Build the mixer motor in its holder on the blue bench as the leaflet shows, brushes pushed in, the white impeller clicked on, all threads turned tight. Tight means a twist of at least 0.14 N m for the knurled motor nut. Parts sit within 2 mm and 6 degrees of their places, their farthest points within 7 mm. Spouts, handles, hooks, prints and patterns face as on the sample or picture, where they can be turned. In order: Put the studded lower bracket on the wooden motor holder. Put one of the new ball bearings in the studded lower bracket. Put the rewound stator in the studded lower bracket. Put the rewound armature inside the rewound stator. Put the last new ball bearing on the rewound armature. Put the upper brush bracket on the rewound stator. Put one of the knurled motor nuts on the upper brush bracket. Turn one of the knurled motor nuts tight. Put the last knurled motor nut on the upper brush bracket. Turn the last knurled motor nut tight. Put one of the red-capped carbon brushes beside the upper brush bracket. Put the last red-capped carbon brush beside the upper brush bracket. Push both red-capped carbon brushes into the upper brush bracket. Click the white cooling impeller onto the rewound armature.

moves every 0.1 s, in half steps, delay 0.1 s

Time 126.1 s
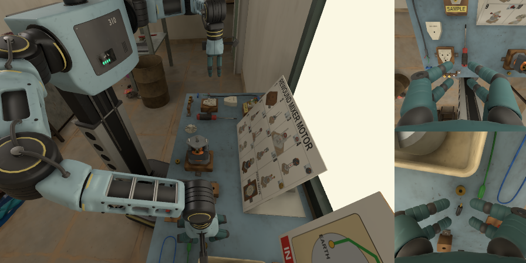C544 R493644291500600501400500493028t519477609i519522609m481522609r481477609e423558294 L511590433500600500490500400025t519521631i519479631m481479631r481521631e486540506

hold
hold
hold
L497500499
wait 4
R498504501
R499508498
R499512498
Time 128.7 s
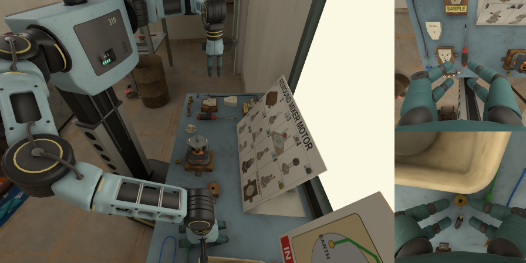C544 R493653290500600499400500493028t519477609i519522609m481522609r481477609e425562297 L510590433500600500490500400025t519521631i519479631m481479631r481521631e486540506

hold
hold
R497498499
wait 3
Rt500505500i500495500m500495500r500505500
hold
Rt500505500i500495500m500495500r500505500
Rt500505500i500495500m500495500r500505500
Rt500505500i500495500m500495500r500505500
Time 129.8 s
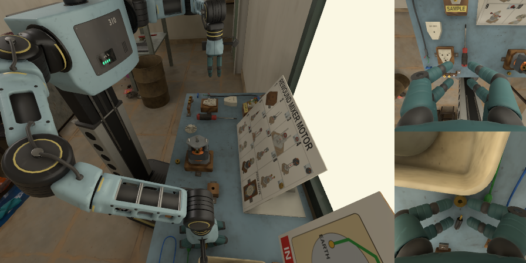C544 R492653290500600499400500493020t519482609i519518609m481518609r481481609e425562297 L510590433500600500490500400025t519521631i519479631m481479631r481521631e486540506

Rt500505500i500495500m500495500r500505500
Rt500505500i500495500m500495500r500505500
Rt500505500i500495500m500495500r500505500
Rt500505500i500495500m500495500r500505500
Rt500500499i500500499m500495500r500505500
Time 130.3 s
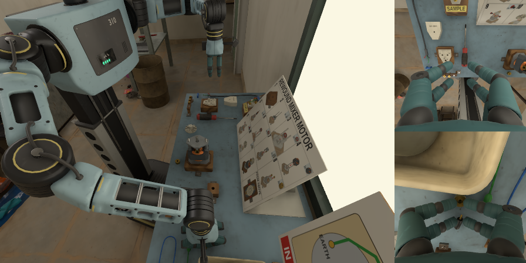C544 R493652290500600499400500493008t519488610i519512610m481511609r481488609e425562297 L510590433500600500490500400025t519521631i519479631m481479631r481521631e486540506

Rm500495500r500505500
Rt500502498i500498498m500499499r500501499
Rt500505498i500494497m500497497r500503497
Rt500507496i500491494m500494494r500506494
R498496501t500508495i500488492m500492493r500508493
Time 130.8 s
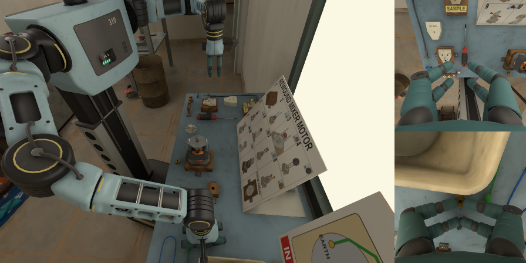C544 R493653290500600499400500493008t519488609i519513609m481507609r481493609e425562297 L510590433500600500490500400025t519521631i519479631m481479631r481521631e486540506

R498484501
R498470501m500494495r500506495
R498458501m500494496
R498456501i500488492
R498466501
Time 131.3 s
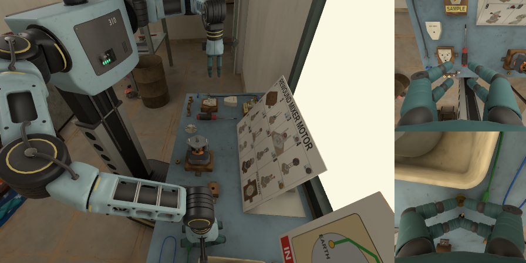C544 R493649290500600499400500492008t519489609i519513610m481505607r481494607e424560296 L511590433500600500490500400025t519521631i519479631m481479631r481521631e486540506

hold
hold
hold
hold
R492488517500486500500
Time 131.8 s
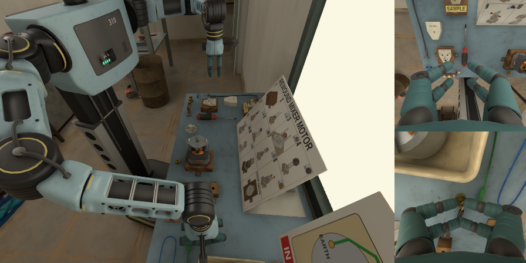C544 R493645290500600499400500493008t519489609i519513610m481505607r481494607e423558294 L511590433500600500490500400025t519521631i519479631m481479631r481521631e486540506

R489476536500472500500e493482490
R482460564500448500500
R475448587500430500500
R470436605500416500500
R468432615501408502500
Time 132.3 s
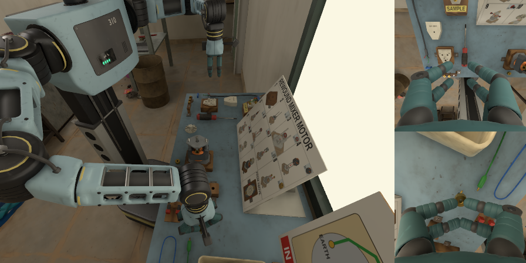C544 R489638302501600499409500459008t519489609i519513610m481505607r481494607e419553291 L510590433500600500490500400025t519521631i519479631m481479631r481521631e486540506

R468428619501404502500
R468428619503404501500
R468428619503402501500
R468428619501402502500
R466428620501402502500
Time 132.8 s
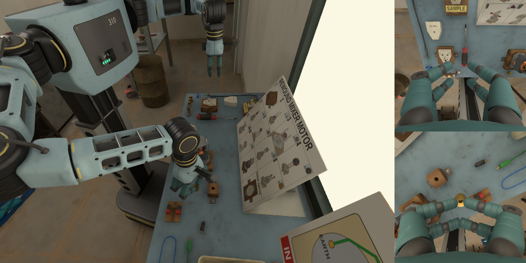C544 R484625323501600500447500416008t519489609i519513610m481505607r481494607e418550290 L510590433500600500490500400025t519521631i519479631m481479631r481521631e487540506

R466428620501402502500e537476513
R466428620501402502500
R467432617501404502500
R468446615501408502500t500507496i500487491r500506496
R471468602501416502500
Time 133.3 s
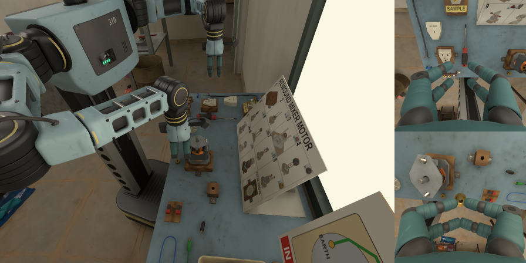C544 R478611347501600500510500400008t519489609i519513610m481505607r481494607e424545292 L510590433500600500490500400025t519521631i519479631m481479631r481521631e487540506

R478498575501438502500
R486522544501462502500
R492526520
hold
hold
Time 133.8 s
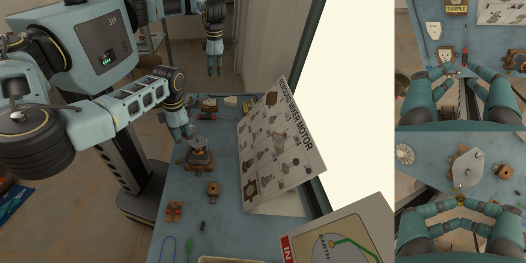C544 R475612359499600500543500410008t519488610i519512610m481505607r481494607e432546297 L511590433500600500490500400025t519521631i519479631m481479631r481521631e487540506

R498502501
hold
hold
R506506504501500497500
R514512507
R514518507
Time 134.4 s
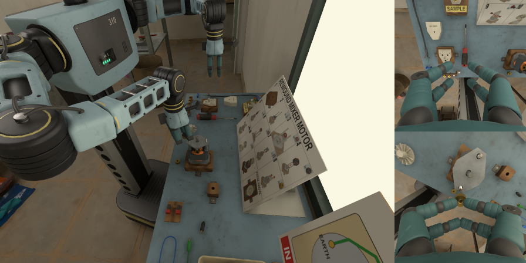C544 R476613359500600500543500410008t519488610i519512610m481505607r481494607e432546297 L510590433500600500490500400025t519521631i519479631m481479631r481521631e486540506

R512518506
R506516504
R501514502
R498510501
hold
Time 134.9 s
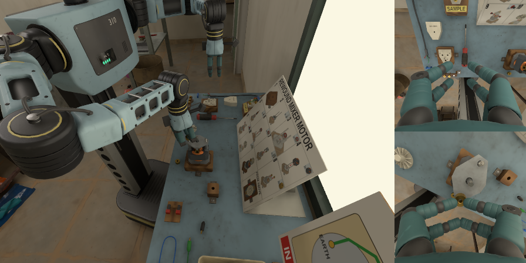C544 R478617360500600500543500410008t519488610i519512610m481505607r481494607e434548299 L511590433500600500490500400025t519521631i519479631m481479631r481521631e487540506

hold
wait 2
R497504499
R497508499
R499510498
R499510498
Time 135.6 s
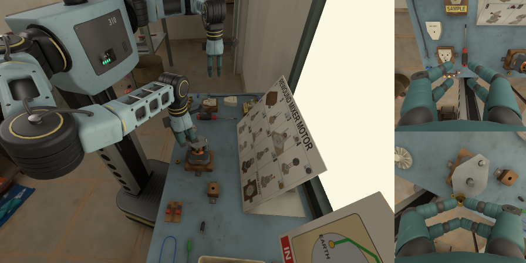C544 R478618360500600500543500410008t519488610i519512610m481505607r481494607e434549299 L511590433500600500490500400025t519521631i519479631m481479631r481521631e486540506

hold
R497504499500500500500
hold
hold
R495504504500534500500
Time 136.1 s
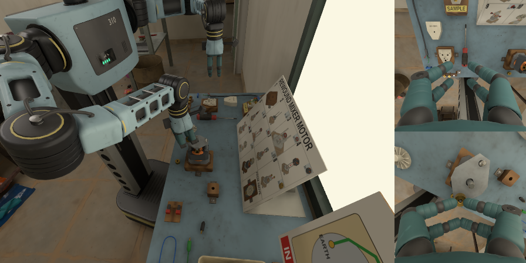C544 R478619360500600500543500410008t519488610i519512610m481505607r481494607e434549299 L510590434500600500490500400025t519521631i519479631m481479631r481521631e487540506

R494504510500568500500
R494504516500596500500
R497504517499608503500e512510512
R500504518501612502500
R501504517501612502500
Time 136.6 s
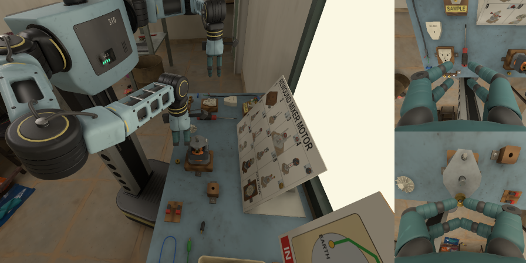C544 R478619362500600500495500400008t519488610i519512610m481505607r481494607e434551300 L510590433500600500490500400025t519521631i519479631m481479631r481521631e487540506

R504504518500612500500
R506504517500614500500
R510504515500614500500
R510504513500608500500
R507504510501580502500
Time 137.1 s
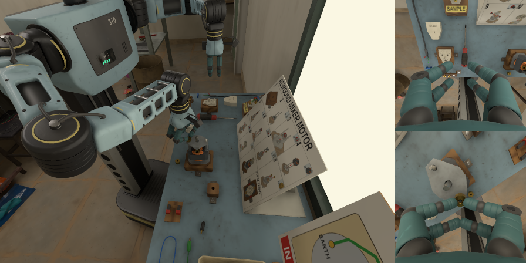C544 R479619365500600499422500437008t519488610i519512610m481505607r481494607e437554303 L510590433500600500490500400025t519521631i519479631m481479631r481521631e487540506

hold
hold
hold
hold
hold
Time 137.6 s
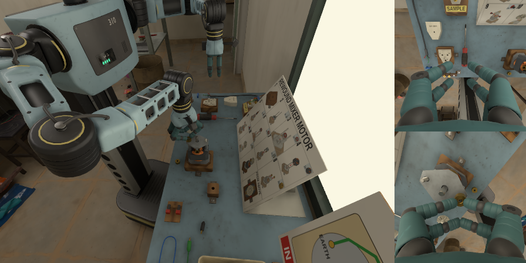C544 R480619366500600499411500454008t519488610i519512610m481505607r481494607e437555303 L510590433500600500490500400025t519521631i519479631m481479631r481521631e487540506

R498500501500500500500
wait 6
Rm500495496r500505496
Ri500489491
Rt500504498i500494496m500499498r500501498
Rt500499500i500501500m500502500r500498500
Rt500497500i500503500m500505500r500495500
Rt500495500i500505500m500506500r500494500
Rt500497500
R497498499i500501500m500505501r500495501
Ri500499499m500504501
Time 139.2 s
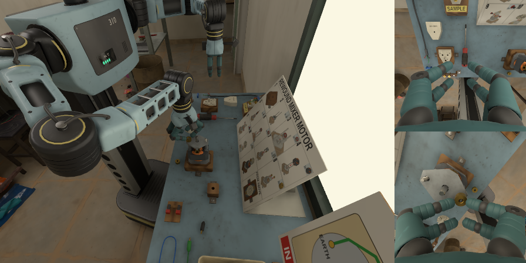C544 R480619366500600500411499454016t519485610i519517610m481511607r481488607e437555303 L511590434500600500490500400025t519521631i519479631m481479631r481521631e486540506

Rt500501499i500498499
Rm500502501r500499501
R496498502m500501501r500499501
R493498499502472499500m500500501r500500501
R486498493502428499500
R484500485500388500500
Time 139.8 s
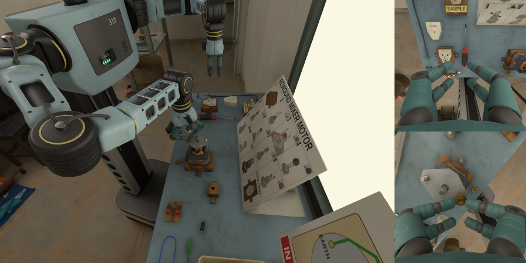C544 R480618366500600500412500452013t519485609i519515609m481515608r481485609e437555303 L511590434500600500490500400025t519521631i519479631m481479631r481521631e486540506

R482500482500364500500
R488498479500354500500
R491498476500350500500
R497498475500350500500
R500500476500350500500
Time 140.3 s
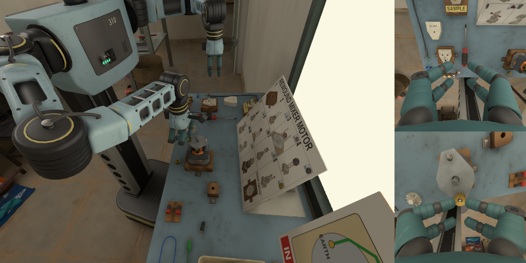C544 R478618362500600500490500400013t519485609i519515609m481515609r481485609e434551300 L511590433500600500490500400025t519521631i519479631m481479631r481521631e486540506

R505500478500350500500
R510500480500350500500
R510500484500378500500
R506498490500422500500
hold
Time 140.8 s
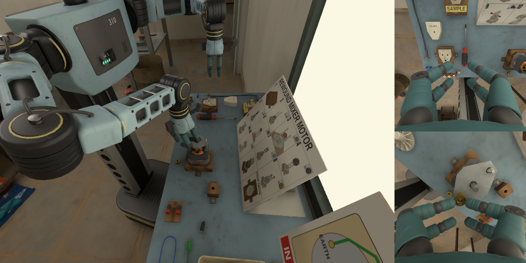C544 R479619358500600500572500430013t519485609i519515609m481515609r481485609e434548299 L511590433500600500490500400025t519521631i519479631m481479631r481521631e486540506

hold
hold
hold
R499502498
R497510499
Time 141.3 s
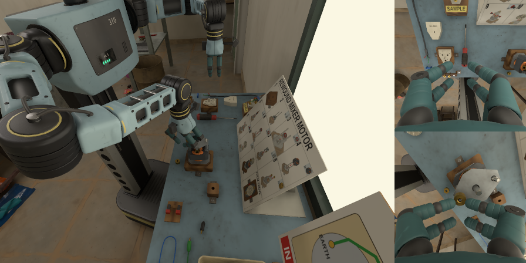C544 R479618358500600500582500443013t519485609i519515609m481515609r481485609e434548298 L510590433500600500490500400025t519521631i519479631m481479631r481521631e486540506

R496518502500508500500
R492518506500546500500e501508502
R487514510500590500500e502512504
R487512515500626500500e503516505
R489510519500644500500t500498503i500499500
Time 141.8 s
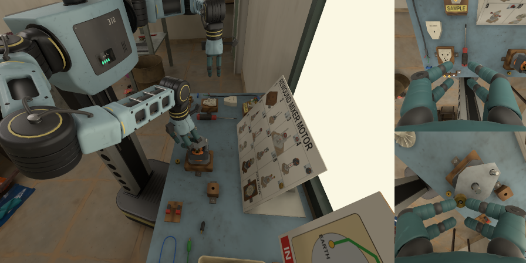C544 R478620359501600500563500423012t519487607i519515609m481515609r481485609e434548299 L510590434500600500490500400025t519521631i519479631m481479631r481521631e487540506

R492510521499652503500
R496510524499654503500t500497504
R502510523499654503500t500497504
R506508522499656503500t500497505
R511508519501656502500
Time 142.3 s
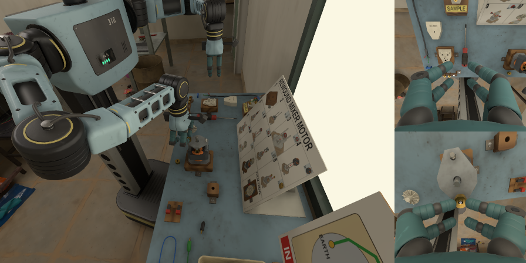C544 R478620364501600500457500409012t518487607i519515609m481515609r481485609e435554301 L510590434500600500490500400025t519521631i519479631m481479631r481521631e487540506

R514510515501648502500t500496505
R511508510501608502500t500497504i500498501
hold
R501502506500528500500t500501500
Rt500502498
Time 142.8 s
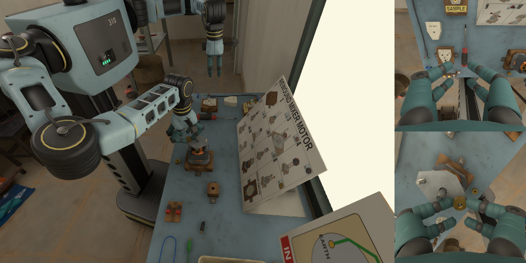C544 R480621365500600500411500455017t518483612i519516610m481515609r481485609e436557303 L511590433500600500490500400025t519521631i519479631m481479631r481521631e487540506

hold
Rt500502497i500497499
Rt500502497
R498496501t500503497i500496498
R498488501t501503498
R498480501500492500500
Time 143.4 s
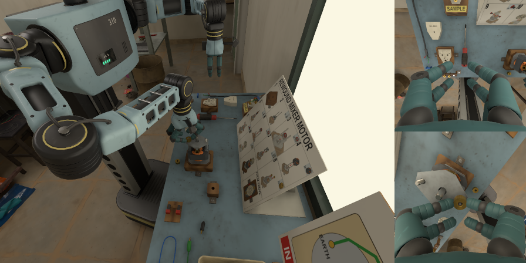C544 R480621366500600500409500458015t518484610i519516610m481515609r481485609e436558304 L510590433500600500490500400025t519521631i519479631m481479631r481521631e487540506

R492480497500454500500i500496497
R485486492500408500500t500502498
R483494484500372500500t499500500i500496497
R483498479500356500500i500499498e492470484
R487500477500350500500t500499501i500501500
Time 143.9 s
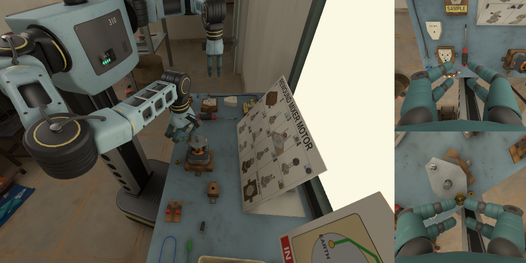C544 R478618365500600500439500420009t519487608i519512608m481515609r481485609e436555302 L510590434500600500490500400025t519521631i519479631m481479631r481521631e487540506

R491500476500348500500t500499501i500502501
R497500475500348500500
R501498475500348500500i500502501
R509498476500346500500
R513500481500354500500
